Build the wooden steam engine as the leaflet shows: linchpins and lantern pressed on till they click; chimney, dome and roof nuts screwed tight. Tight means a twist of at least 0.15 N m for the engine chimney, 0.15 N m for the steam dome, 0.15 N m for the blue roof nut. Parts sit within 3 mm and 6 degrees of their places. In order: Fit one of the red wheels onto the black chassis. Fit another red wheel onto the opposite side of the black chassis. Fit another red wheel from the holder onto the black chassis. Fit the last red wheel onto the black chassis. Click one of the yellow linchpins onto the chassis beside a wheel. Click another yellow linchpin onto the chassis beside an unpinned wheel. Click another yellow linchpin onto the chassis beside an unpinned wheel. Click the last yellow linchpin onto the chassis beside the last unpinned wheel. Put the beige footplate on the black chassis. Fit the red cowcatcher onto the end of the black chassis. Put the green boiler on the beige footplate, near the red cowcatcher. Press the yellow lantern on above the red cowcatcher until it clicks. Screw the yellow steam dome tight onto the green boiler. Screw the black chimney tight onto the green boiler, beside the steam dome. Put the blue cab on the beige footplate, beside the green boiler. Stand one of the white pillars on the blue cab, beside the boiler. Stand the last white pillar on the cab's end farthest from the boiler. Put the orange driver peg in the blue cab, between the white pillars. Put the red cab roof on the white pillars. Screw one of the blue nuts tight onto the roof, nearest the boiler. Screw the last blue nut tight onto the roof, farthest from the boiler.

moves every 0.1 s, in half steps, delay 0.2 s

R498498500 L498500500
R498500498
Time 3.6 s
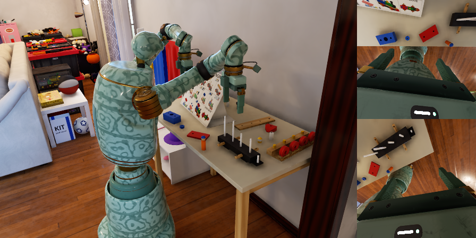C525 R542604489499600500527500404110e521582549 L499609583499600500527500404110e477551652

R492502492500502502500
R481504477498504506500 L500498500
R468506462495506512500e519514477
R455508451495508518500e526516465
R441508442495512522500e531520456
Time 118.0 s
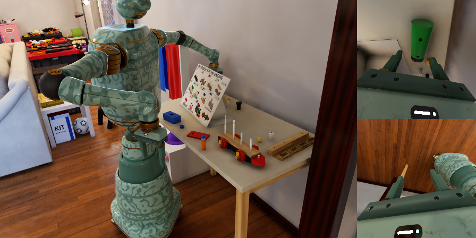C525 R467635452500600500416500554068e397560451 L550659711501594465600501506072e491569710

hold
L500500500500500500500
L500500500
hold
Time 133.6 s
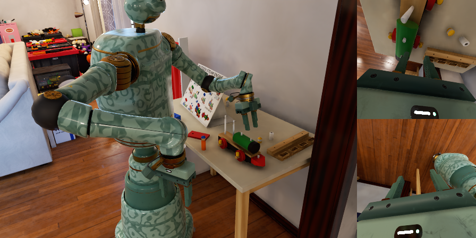C525 R488635401500600500415500553068e418560398 L571646523513596477583502555039e529614596

L553572578523482517500
L538564561517486514500
L525546541511490508500
L512524521506494503500
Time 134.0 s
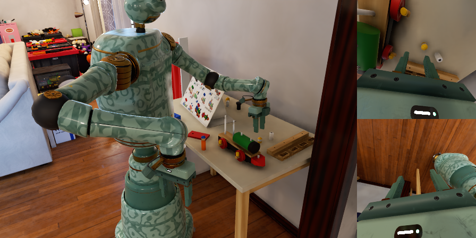C525 R488635401500600500415500553068e418560398 L584660540502600495575502566039e533609596

L503506505
hold
hold
hold
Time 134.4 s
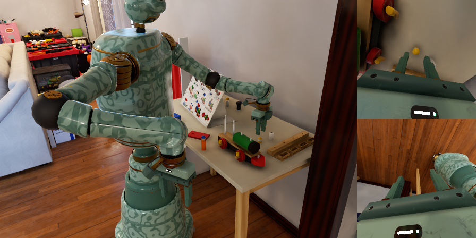C525 R488635401500600500415500553068e418560398 L587665544499600499572501569039e534609594

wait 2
L499514498
L499528498
L497530499
L498524501
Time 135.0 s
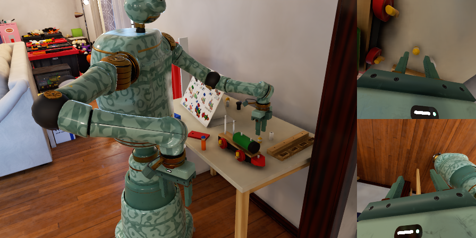C525 R488635401500600500415500553068e418560398 L587666544499600499572501569039e534609594

L500522500
L500524500
L500524500
L498520501
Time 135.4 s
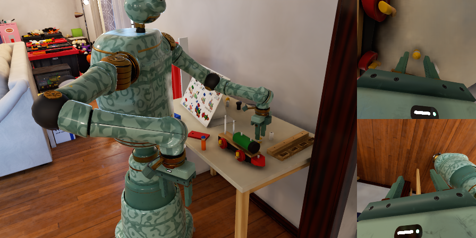C525 R488635401500600500415500553068e418560398 L587672544499600499572501569039e533610592

L498510501
hold
hold
L500500500500500500461
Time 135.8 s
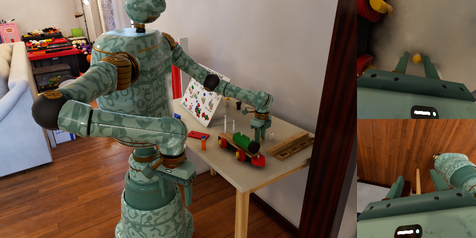C525 R488635401500600500415500553068e418560398 L586677544499600499572501569039e532611591

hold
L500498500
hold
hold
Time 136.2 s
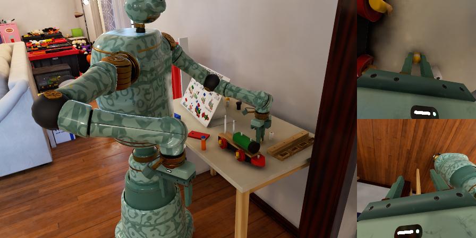C525 R488635401500600500415500553068e418560398 L587677544499600499572501569020e533611591

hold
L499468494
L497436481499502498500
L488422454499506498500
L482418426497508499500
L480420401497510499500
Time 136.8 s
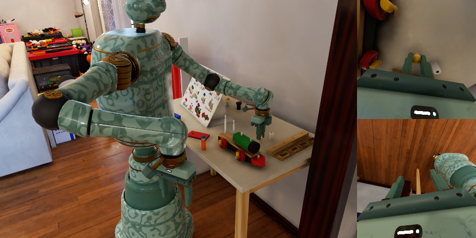C525 R488635401500600500415500553068e418560398 L586670542500600499573501569020e533610592

L477430389499512498500
L474442382498514497500
L471454381497514499500
L466478389498514501500
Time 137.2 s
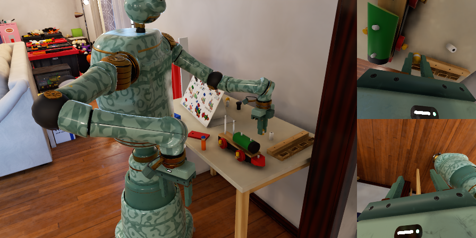C525 R488635401500600500415500553068e418560398 L582653522501600497578501563020e537605580

L460504403500512500500
L453536432502512499500
L447558458503512501500
L452560479504510503500
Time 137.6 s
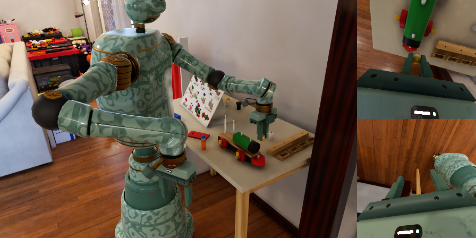C525 R488635400500600500415500553068e418560398 L575648498501600497584501555020e535598561

L462548489504508503500
L477528496
hold
hold
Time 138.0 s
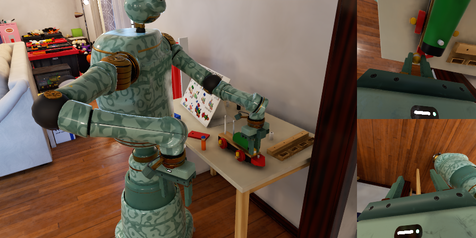C525 R488635401500600500415500553068e418560398 L564660491499600500588501548020e530602555

hold
hold
hold
hold
L517500511
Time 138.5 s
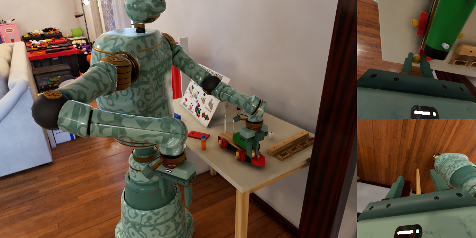C525 R488635400500600500415500553068e418560398 L563661491499600500588501548020e529602555

L537502521
L538502520
L529504516
L515508510
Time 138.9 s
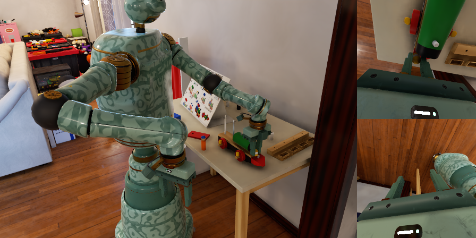C525 R488635401500600500415500553068e418560398 L569662494499600500588501548020e530601555

L505510504
L500512500
L500514500
hold
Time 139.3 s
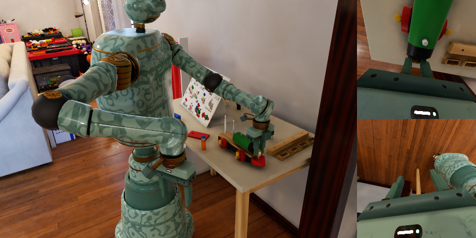C525 R488635401500600500415500553068e418560398 L572664496499600500588501548020e531600555

hold
hold
L498504501
L498510501
L499512498
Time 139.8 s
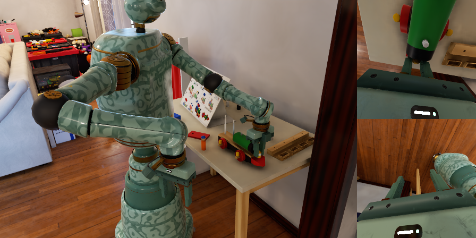C525 R488635401500600500415500553068e418560398 L572665496499600500588501548020e531600555

L498514501
L498514501498500501500
L498512501
L498502501
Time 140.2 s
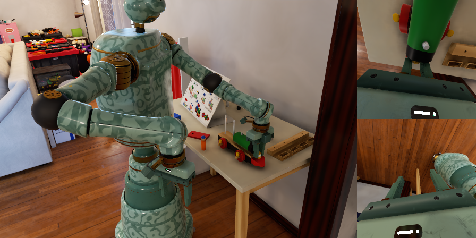C525 R488635401500600500415501553068e418560398 L572666495500600500588500548020e531599554

L498496501
L498496501
L498496501
hold
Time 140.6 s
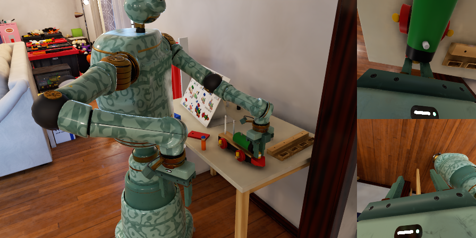C525 R488636401500600500415500553068e418560398 L572666496500600500588500548020e531600555

hold
hold
L497498499500500500513
hold
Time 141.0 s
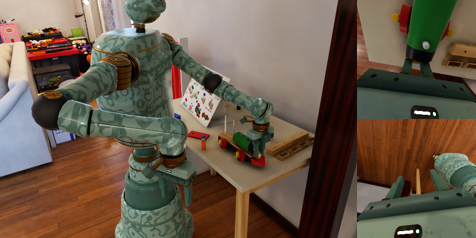C525 R488635400500600500415500553068e418560398 L572666496500600499588501548020e531600555

L498500501
hold
hold
hold
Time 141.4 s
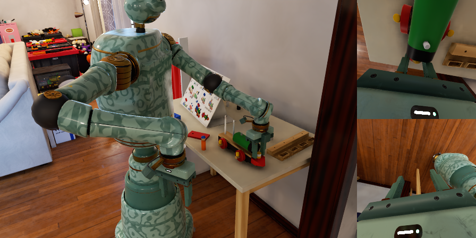C525 R488635400500600500415500553068e418560398 L571666495500600499588500548033e531600555

L500466500
L501434502500500500513
L503422514500498500500
L508422530498496501500
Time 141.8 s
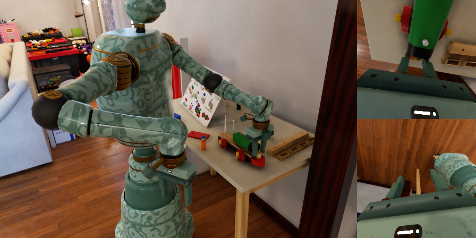C525 R488635400500600500415500553068e418560398 L571661495500600499588501548033e531600556

L511432558498492501500
L512446587501488502500
L511460611501486502500
L511472624501486502500
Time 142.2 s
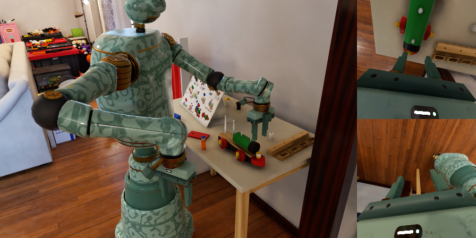C525 R488636400500600500415500553068e418560398 L573646505500600498586501552046e535601565

L510480629501484502500e506508611
L510484629503484501500e499502610
L508488630503484501500e492496610
L509490632502484503500e486492606
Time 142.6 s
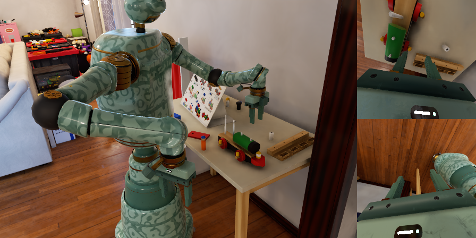C525 R488635401500600500415500553068e418560398 L576640532500600498579501561046e538604588

L507492633502484503500
L506494631501484502500
L508494630501484502500
L507494633501484502500e462484585
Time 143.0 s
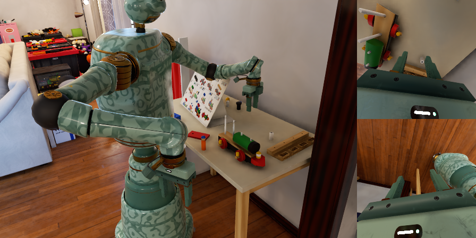C525 R488635401500600500415500553068e418560398 L578638560500600499571501570046e535603612

L506494631501484502500e458486576
L505494630500484500500
L506496627502484499500
L507496620503484501500
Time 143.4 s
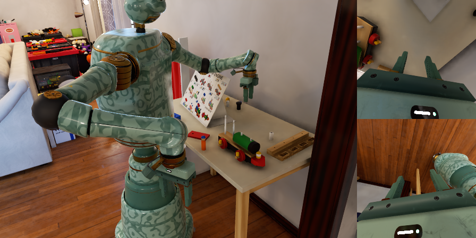C525 R488635401500600500415500553068e418560398 L580637589499600498562502578046e526599632

L505496596501488502500
L503496567500492500500e480492522
L501498534
hold
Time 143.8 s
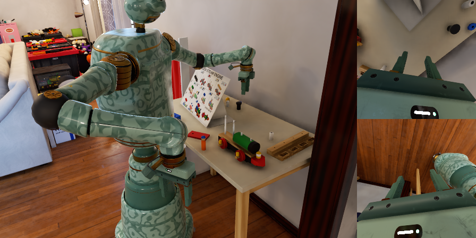C525 R488635401500600500415500553068e418560398 L582636613499600499553502584046e518594644

hold
hold
hold
hold
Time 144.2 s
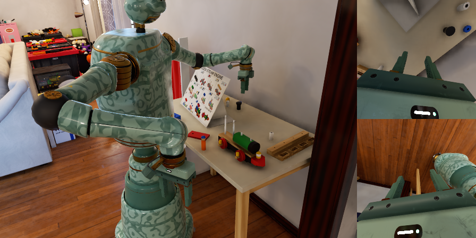C525 R488635401500600500415500553068e418560398 L582636615500600499553501585046e517594645

B498506500
B493516501
B489525502
B487531502
L500500504 B486533501
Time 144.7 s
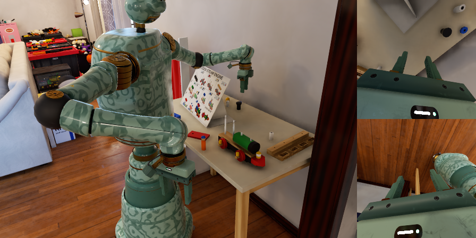C525 R488636405500600500415500553068e418560402 L581636620499600499553501585046e516594648

B487532501
B489526502
B493517501
hold
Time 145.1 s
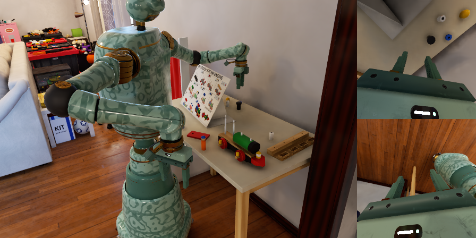C525 R487635421500600500415500552068e417560417 L579636637500600499552501585046e514594664

hold
hold
Le500484509
Le503460521
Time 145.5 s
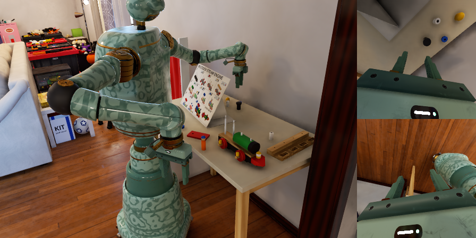C525 R486636424500600500415500552068e416560421 L579636639500600499552501585046e513594668

Le504448525
Le504448520
Le502452517
Le503454514
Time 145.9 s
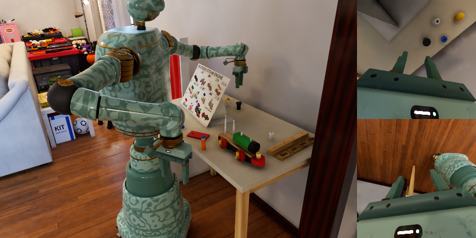C525 R486635424500600500415500552068e416560421 L579637640499600499552501585046e514587672

Le503462510
Le504464507
L498500501e504464507
Le503466505
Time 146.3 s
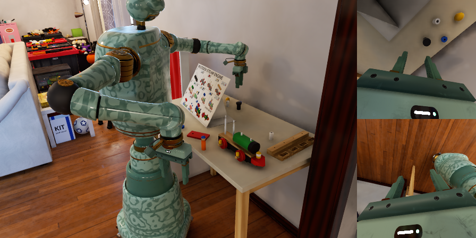C525 R486635424500600500415500552068e416560421 L579636639500600499552501585046e515577675

Le504470503
Le505470502
L499500498e504476500
L499500498498500501500e504474500
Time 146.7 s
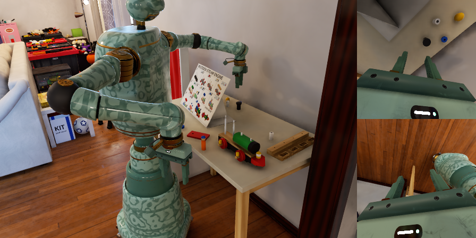C525 R486635424500600500415500552068e416560421 L579636640500600499552501585046e516570676

Le504470500
Le505476497
Le505476497
Le507472496
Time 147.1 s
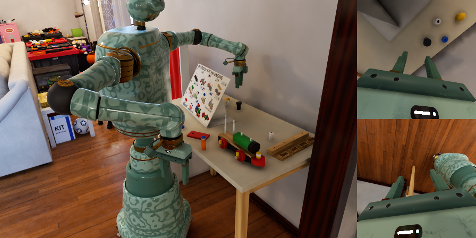C525 R486635424500600500415500552068e416560421 L579636640500600499552501585046e517564675

L499500498e505472497
L499500498e508470493
Le508466493
Le510464490
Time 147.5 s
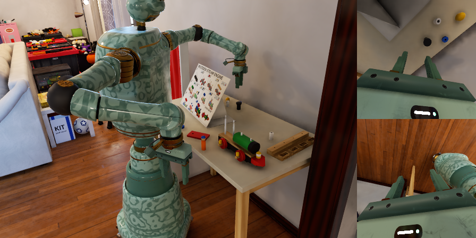C525 R486635424500600500415500552068e416561421 L579636639500600499552501585046e519558675

Re502498499 Le509472491
hold
hold
hold
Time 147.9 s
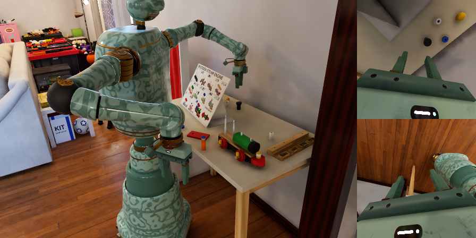C525 R486635424500600500415500552068e417560421 L579636640500600499552501585046e521551672

L495506512500478500500
Re502500499 L493514524500452500500e482522517
L490522535499432498500e474538523
L485526544500418500500e469538523
